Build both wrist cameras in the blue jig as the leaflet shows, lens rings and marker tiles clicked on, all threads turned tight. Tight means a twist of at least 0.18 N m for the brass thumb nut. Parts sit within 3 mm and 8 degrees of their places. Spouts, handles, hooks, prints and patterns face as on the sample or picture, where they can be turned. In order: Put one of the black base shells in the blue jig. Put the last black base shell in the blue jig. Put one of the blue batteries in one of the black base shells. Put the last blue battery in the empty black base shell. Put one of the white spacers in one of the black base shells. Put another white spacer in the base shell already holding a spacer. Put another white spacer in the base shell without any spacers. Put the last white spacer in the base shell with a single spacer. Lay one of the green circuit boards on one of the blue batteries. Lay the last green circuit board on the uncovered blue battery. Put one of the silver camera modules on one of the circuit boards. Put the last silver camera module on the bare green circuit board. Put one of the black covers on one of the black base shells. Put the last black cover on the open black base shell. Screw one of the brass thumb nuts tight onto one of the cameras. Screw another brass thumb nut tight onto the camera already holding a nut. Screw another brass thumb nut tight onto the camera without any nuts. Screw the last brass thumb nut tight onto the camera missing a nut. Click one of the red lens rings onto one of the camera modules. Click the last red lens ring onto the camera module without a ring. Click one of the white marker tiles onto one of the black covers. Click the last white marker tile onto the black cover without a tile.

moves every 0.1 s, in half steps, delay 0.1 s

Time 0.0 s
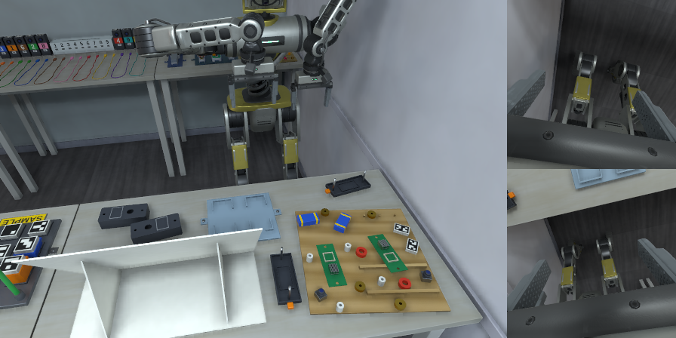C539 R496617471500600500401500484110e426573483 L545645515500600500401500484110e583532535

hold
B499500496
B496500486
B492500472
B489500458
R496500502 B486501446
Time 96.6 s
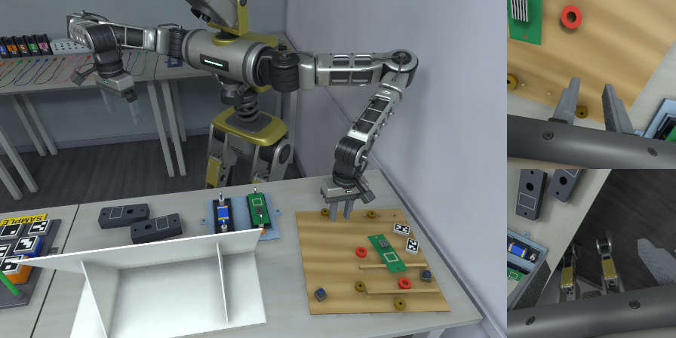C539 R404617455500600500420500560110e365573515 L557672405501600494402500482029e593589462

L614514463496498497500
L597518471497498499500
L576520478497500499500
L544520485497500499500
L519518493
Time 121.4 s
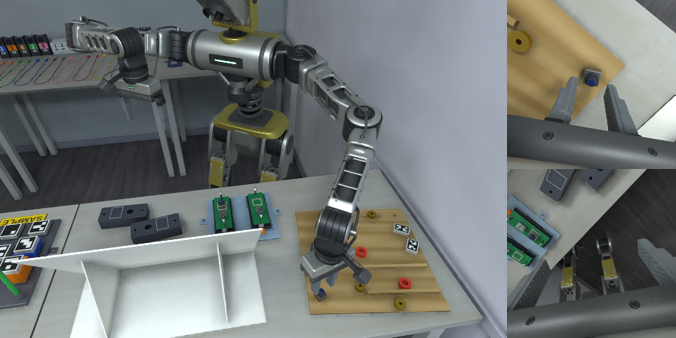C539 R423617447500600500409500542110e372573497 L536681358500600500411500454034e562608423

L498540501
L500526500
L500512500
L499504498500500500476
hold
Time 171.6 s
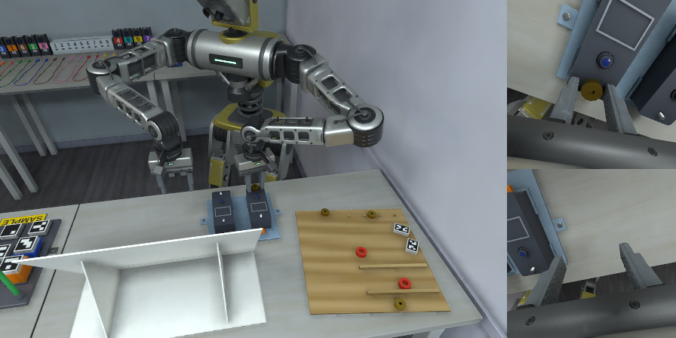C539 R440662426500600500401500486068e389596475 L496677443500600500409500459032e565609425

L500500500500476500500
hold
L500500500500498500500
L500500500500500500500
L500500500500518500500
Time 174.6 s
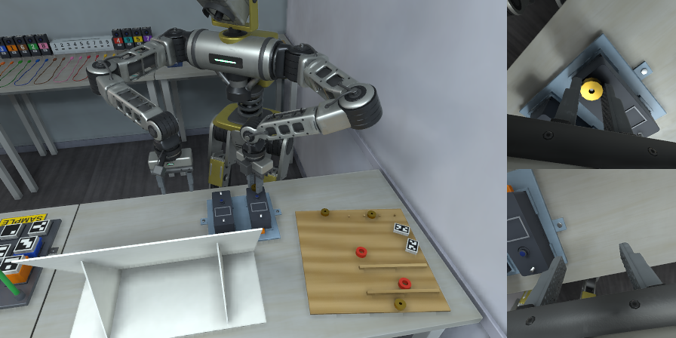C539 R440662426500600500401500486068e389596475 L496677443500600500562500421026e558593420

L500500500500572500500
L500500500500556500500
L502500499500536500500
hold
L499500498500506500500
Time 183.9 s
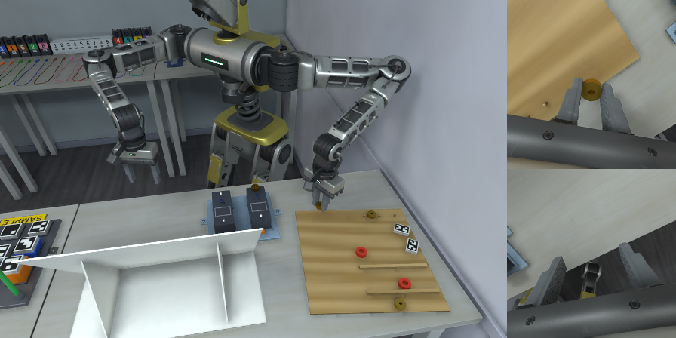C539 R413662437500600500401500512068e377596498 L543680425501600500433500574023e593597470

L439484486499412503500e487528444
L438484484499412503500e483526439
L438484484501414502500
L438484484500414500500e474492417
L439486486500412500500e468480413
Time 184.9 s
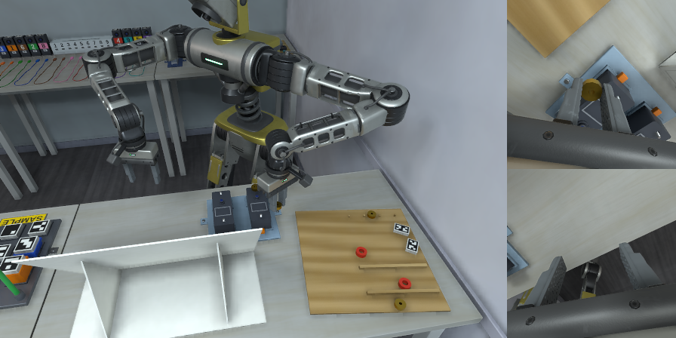C539 R413662437500600500401500512068e377596498 L510671417501600500428501430023e579599431

L457496490501436502500
L469504491501452502500
L482510496500472500500
L492514497
L499510498498498501500
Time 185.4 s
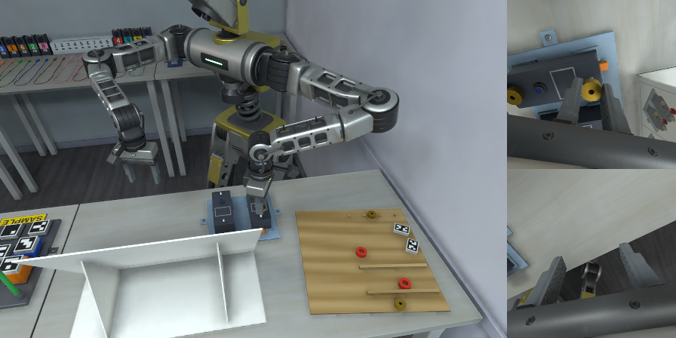C539 R413662437500600500401500512068e377596498 L500671414500600500472500404023e569596421

hold
L501500502
hold
hold
L500502500500498500500
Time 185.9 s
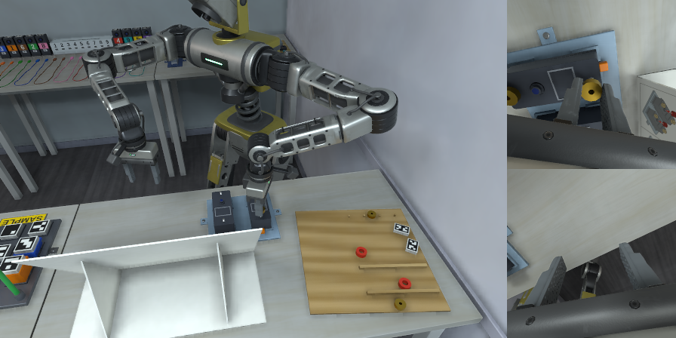C539 R413662437500600500401500512068e377596498 L500672414500600499473499404023e569596420

L500504500
L500508500
L500510500
L500510500
L500510500
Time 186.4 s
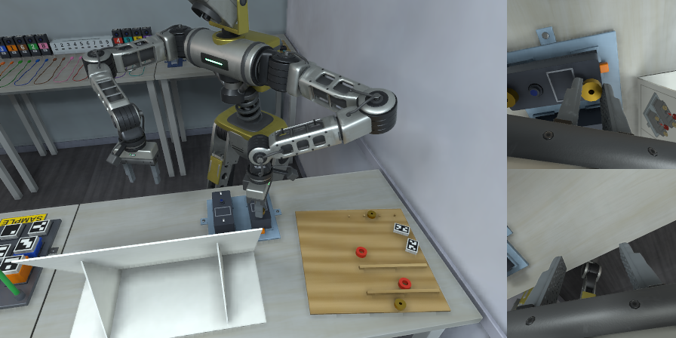C539 R413662437500600500401500512068e377596498 L500674414500600499474499404023e568596420

L500510500
L500510500500504500500
L500506500500530500500
L498502501500562500500
L498502501498590501500
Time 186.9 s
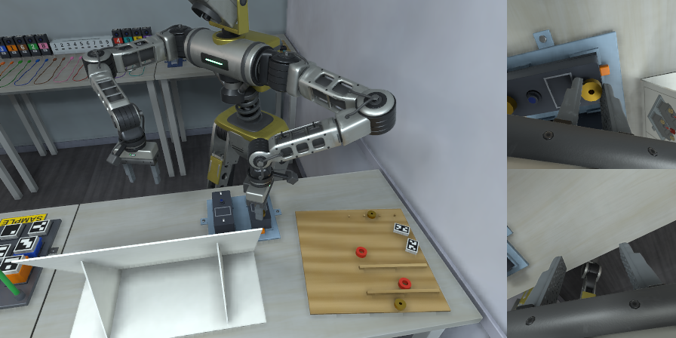C539 R413662437500600500401500512068e377596498 L500676414500600500465500406023e568596419

L498502501498608501500
L498502501498616501500
L500502500498618501500
L500502500498618501500
L498502501500618500500
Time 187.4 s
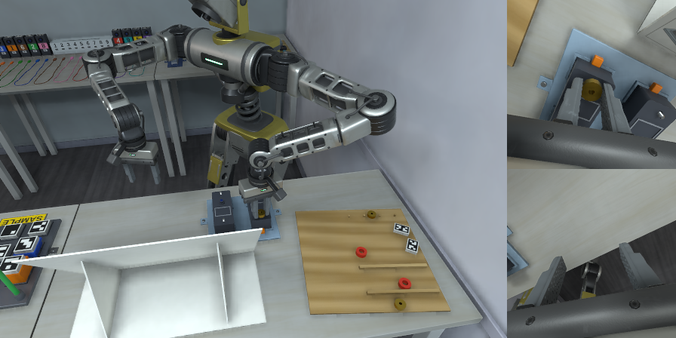C539 R413662437500600500401500512068e377596498 L500676414500600500403500475023e568597420

L498502501500618500500
L500502500500618500500
L500502500500618500500
L500502500500618500500
L500502500500618500500
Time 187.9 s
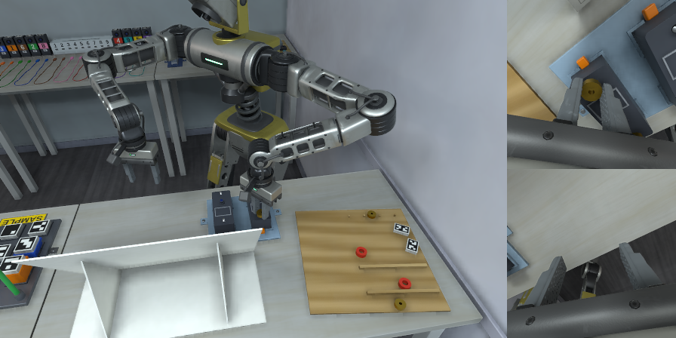C539 R413662437500600500401500512068e377596498 L500676414500600500433500574023e568597420

L500502500500618500500e501496497
L500502500500618500500
L500502500500618500500
L500502500500618500500
L500502500500618500500
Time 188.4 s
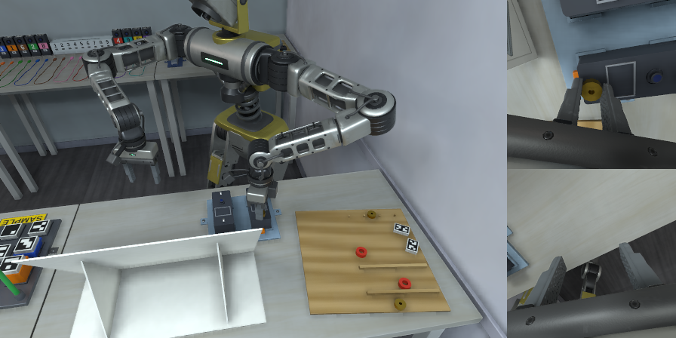C539 R413662437500600500401500512068e377596498 L500676415500600501535499594023e568597419

L500502500500618500500
L500502500500616500500
L500502500500616500500
L500502500500618500500
L499502498500618500500
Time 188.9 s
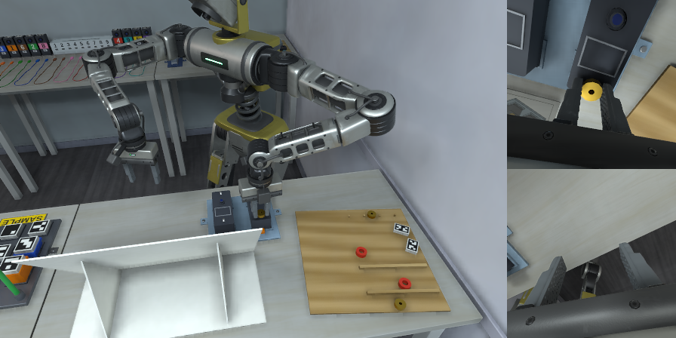C539 R413662437500600500401500512068e377596498 L500676415501600501599499513023e567597419

L499502498500618500500
L499502498500616500500
L500502500498614501500
L500502500498600501500
L499502498500580500500
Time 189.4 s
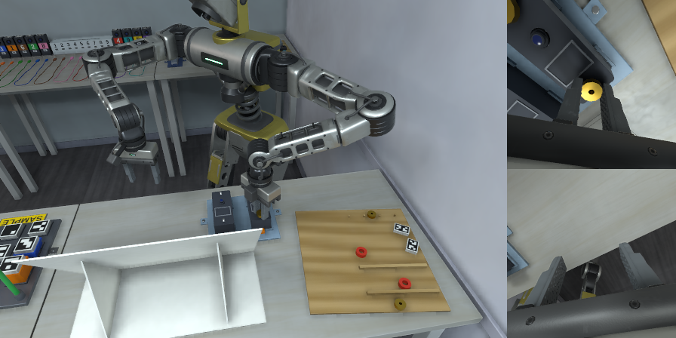C539 R413662437500600500401500512068e377596498 L500676415501600500558500419023e568597420

L499502498500546500500
hold
hold
hold
L500502500500500500510
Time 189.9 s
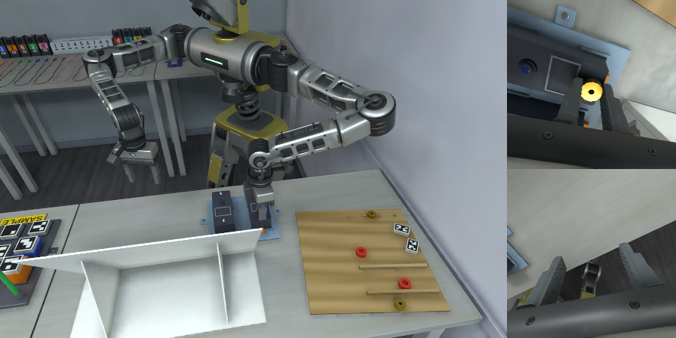C539 R413662437500600500401500512068e377596498 L500677415500600500524500403023e568597420

L500502500500500500509
hold
hold
L500498500500484500500
L500498500500458500500
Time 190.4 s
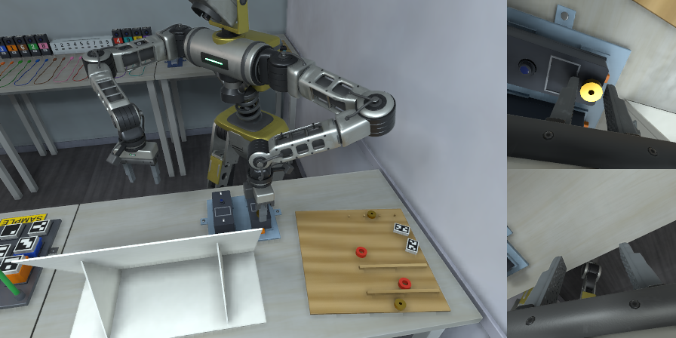C539 R413662437500600500401500512068e377596498 L500677414501600500524500403032e568598420

L500498500500428500500
L500498500500402500500
L500498500500388500500
L500498500500382500500
L500500500500380500500
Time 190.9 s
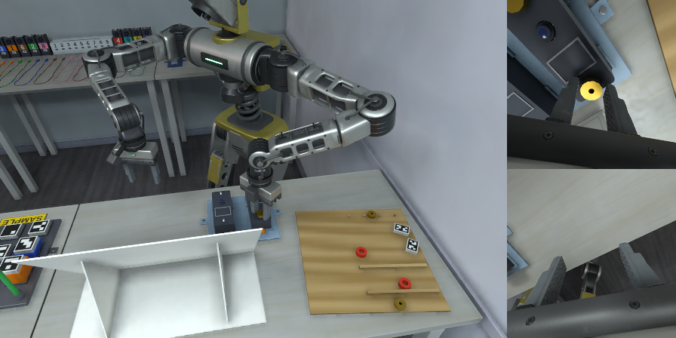C539 R413662437500600500401500512068e377596498 L500676414500600500581500442032e568598420

L500500500498382501500
L500500500500382500500
L500500500500382500500
L500500500500380500500
L500500500500380500500
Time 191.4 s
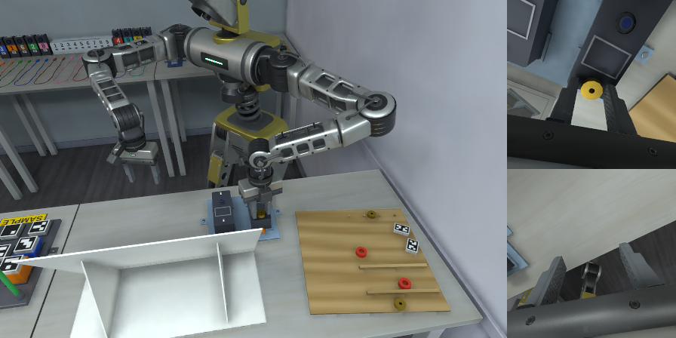C539 R413662437500600500401500512068e377596498 L500676414500600500589500546032e568598420

L500500500500382500500
L500500500500382500500
L500500500500382500500
L500500500500382500500
L500500500500382500500e498496496
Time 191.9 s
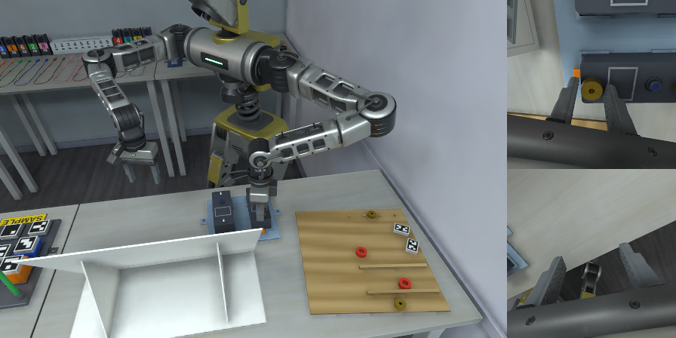C539 R413662437500600500401500512068e377596498 L500676414500600500499500600032e568598420

L500500500500380500500
L500500500500380500500
L500502500500382500500
L500500500500382500500
L500500500500382500500
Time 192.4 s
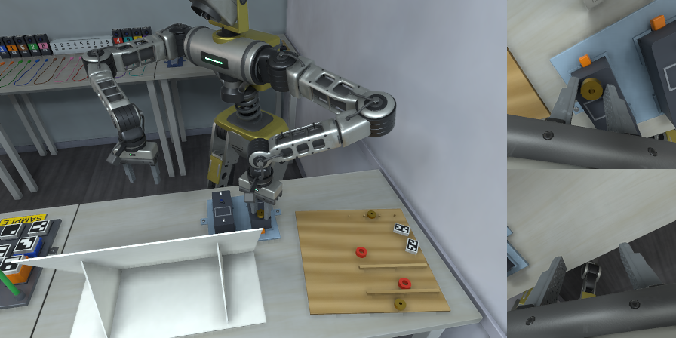C539 R413662437500600500401500512068e377596498 L500676414500600500410500544032e568598420

L501500502500382500500
L500500500498380501500
L500500500500390500500
L500500500500406500500
L500500500500428500500
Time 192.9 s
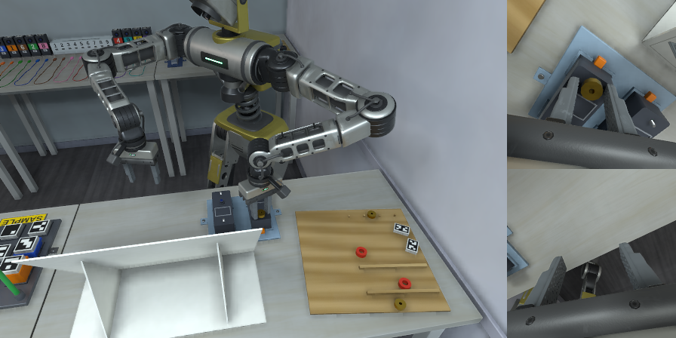C539 R413662437500600500401500512068e377596498 L500676415500600500419500442032e568598420

L500500500500452500500
L500500500500472500479
hold
hold
hold
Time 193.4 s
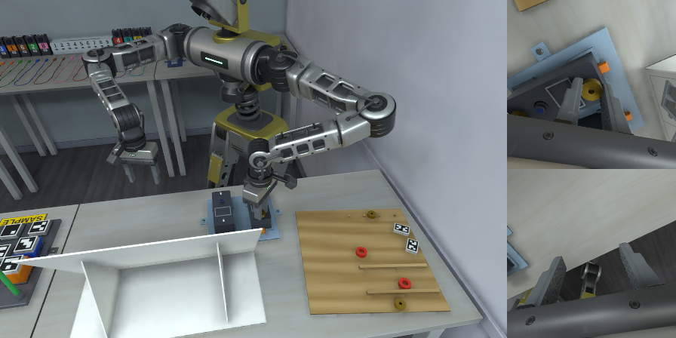C539 R413662437500600500401500512068e377596498 L500676415501600500449501414023e568599420

L498500501500514500500
L497500499500540500500
L500500500500570500500
L500500500498594501500
L500500500500606500500
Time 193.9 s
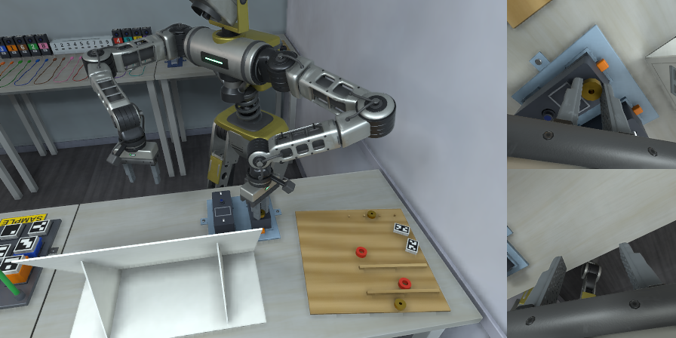C539 R413662437500600500401500512068e377596498 L500676415501600500427501432023e568599420

L500500500500612500500e498496496
L500500500500612500500
L500500500500612500500
L500500500500612500500
L500500500500612500500
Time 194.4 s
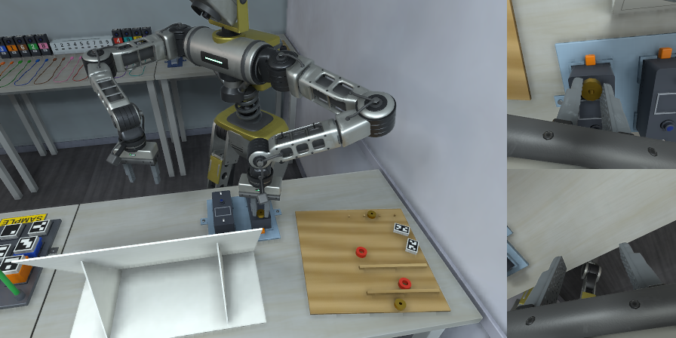C539 R413662437500600500401500512068e377596498 L500676415500600500404500527023e568598420

L500500500500612500500
L500500500500612500500
L500500500500610500500
L500500500500610500500
L500500500500612500500
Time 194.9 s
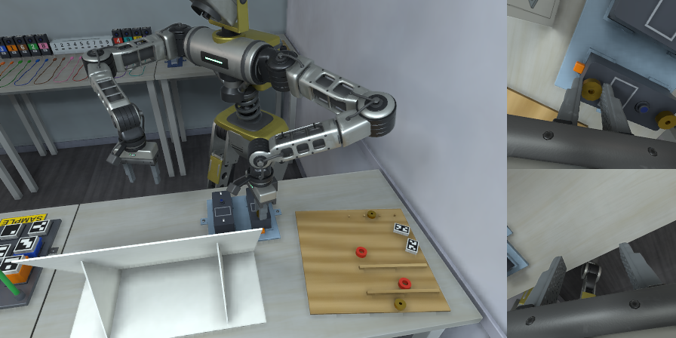C539 R413662437500600500401500512068e377596498 L500676415500600500474500597023e568598420

L500500500500612500500
L500500500500612500500
L499502498500612500500
L499502498500612500500
L500502500500612500500
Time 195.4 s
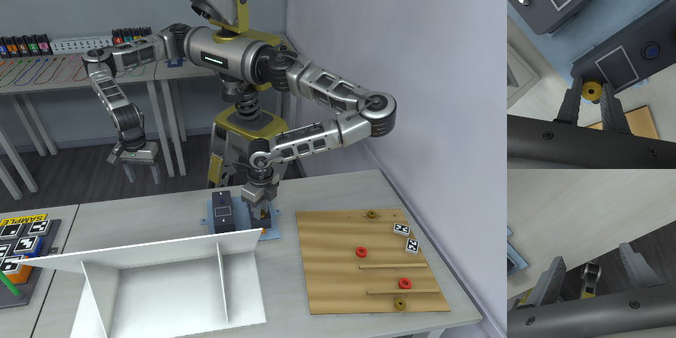C539 R413662437500600500401500512068e377596498 L500676415500600500570500571023e568598420

L500502500500612500500
L499502498500612500500
L499502498500612500500
L499502498498612501500e498498496
L500502500498612501500
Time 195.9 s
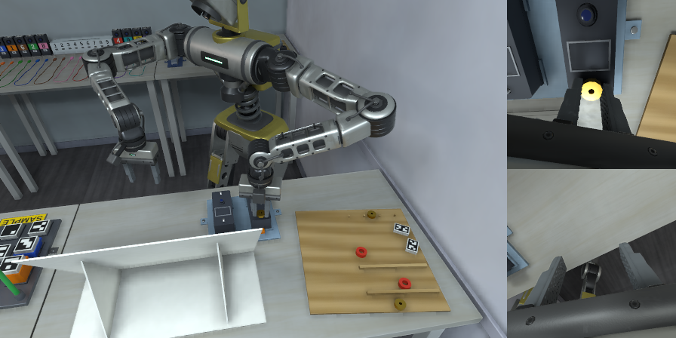C539 R413662437500600500401500512068e377596498 L500676415500600501597500476023e568599420

L499502498500612500500
L499502498500604500500
L499502498498588501500
L500502500498562501500
L500502500500530500500
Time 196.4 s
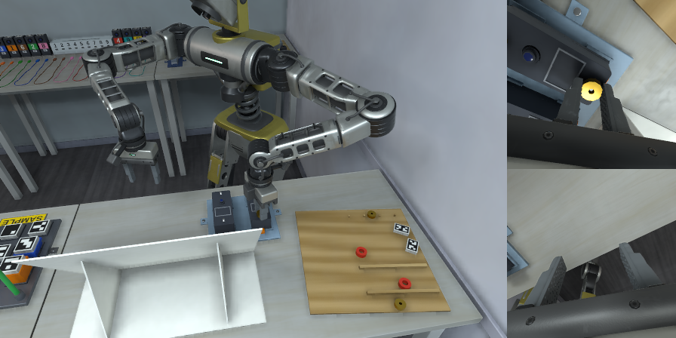C539 R413662437500600500401500512068e377596498 L500676415500600501536500407023e568598420

hold
hold
L498502501500498500510
L498502501498498501509
hold
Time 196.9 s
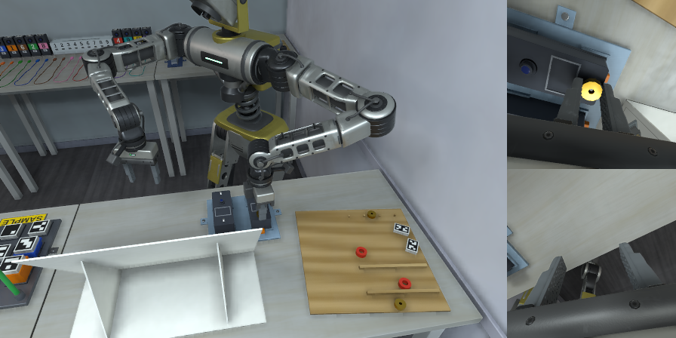C539 R413662437500600500401500512068e377596498 L500676415500600501523500403031e568598420

L502500499500500500500
L500500500500496500500
L499500498500472500500
L500498500500444500500
L500498500500416500500
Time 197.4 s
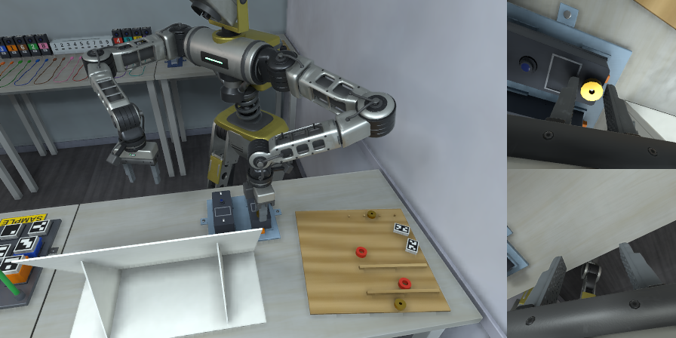C539 R413662437500600500401500512068e377596498 L500677415500600500532500405032e568599420

L500500500500394500500
L500500500500384500500
L500500500500382500500
L500498500500382500500
L500500500500380500500
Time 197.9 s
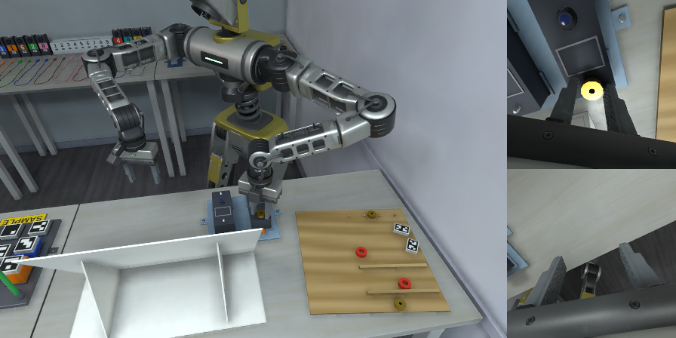C539 R413662437500600500401500512068e377596498 L500676414500600500595500470032e568599420

L500500500500380500500
L500500500500382500500
L500500500500382500500
L500500500500382500500
L500500500500382500500
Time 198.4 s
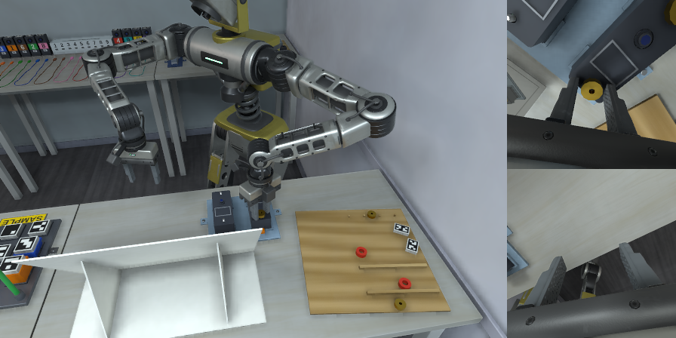C539 R413662437500600500401500512068e377596498 L500676414500600500569500572032e568599420

L500500500500380500500
L500500500500380500500
L500500500500382500500
L500500500500382500500
L500500500500382500500
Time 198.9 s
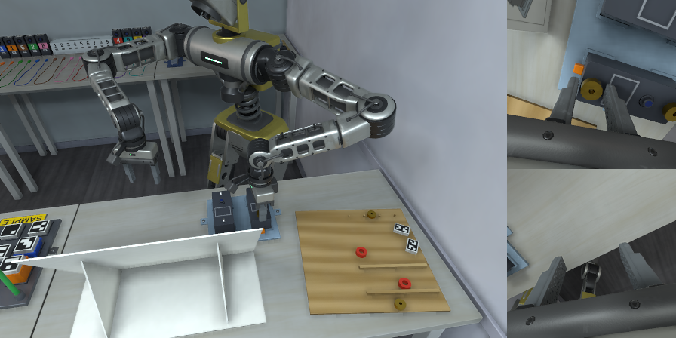C539 R413662437500600500401500512068e377596498 L500676414500600500467500594032e568599420

L500500500500382500500
L500500500500380500500e501496497
L500500500500380500500
L499500498498382501500
L500502500500382500500
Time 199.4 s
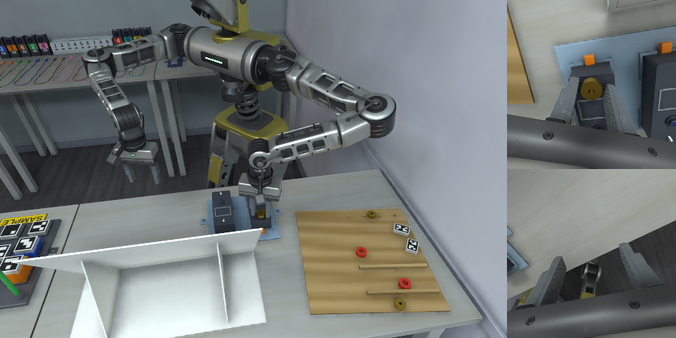C539 R413662437500600500401500512068e377596498 L500676414501600500401500513032e568599420

L501500502500384500500
L500500500500398500500
L500500500498416501500
L500500500500440500500
L500500500500462500479
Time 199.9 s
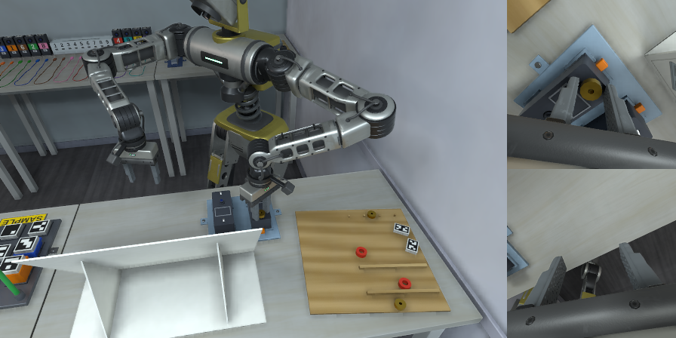C539 R413662437500600500401500512068e377596498 L500676414501600500434500425032e568600420

L500500500500482500500
hold
hold
L498500501500504500500
L498500501500526500500
